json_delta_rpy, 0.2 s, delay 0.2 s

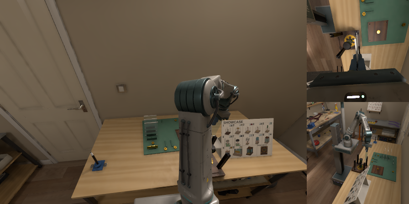R 442 -276 345, 0 0 -100, 100 3 0, 2. Base. Camera 12 142 810, 83 -7 -55, -9 -100 0

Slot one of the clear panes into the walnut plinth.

{"arm": {"position": {"x": -0.2, "y": 0.3, "z": -3.1}, "grip": 0.00}}
